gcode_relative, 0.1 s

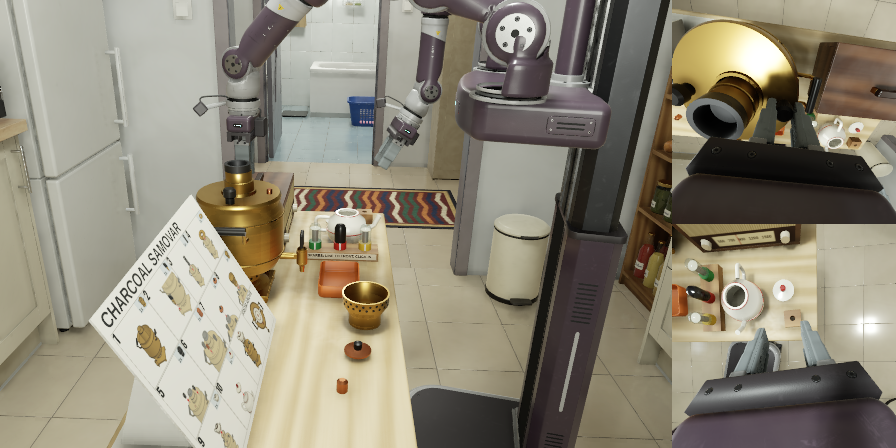R 343 -259 185, 47 17 -87, 35 -94 0, 46. L 576 144 254, 0 0 -100, 15 -99 0, 24. Base. Camera 122 1208 608, 21 -90 -38, -97 -24 2

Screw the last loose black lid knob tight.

T2 G91 G1 X0.0 Y0.0 Z0.0 A0.0 B-0.1 C-0.1 S33.6
